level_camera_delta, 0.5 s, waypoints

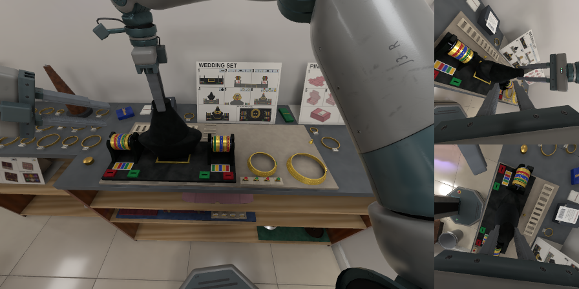R -177 276 451, -1 100 0, -18 0 98, 39. L -302 251 351, 66 54 52, 42 -84 34, 40. Base. Head -6 46. Camera 550, 0 72 69, 100 0 0

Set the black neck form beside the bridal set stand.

R500505499500500500497 L500500500 B500500500
